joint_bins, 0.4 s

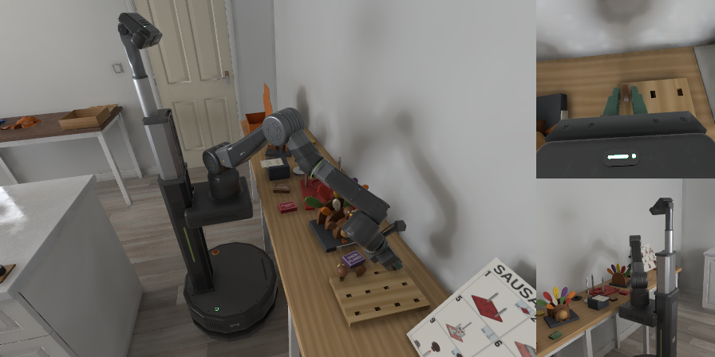R joints 53 65 45 41 51 -74, 568 -574 60, 65 -1 -76, -1 -100 0, 20. Torso joints 455. Base. Camera 107 -1051 744, 13 84 -53, 98 -19 -5

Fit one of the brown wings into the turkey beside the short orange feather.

128 127 128 128 128 128 0 128 128 128 128
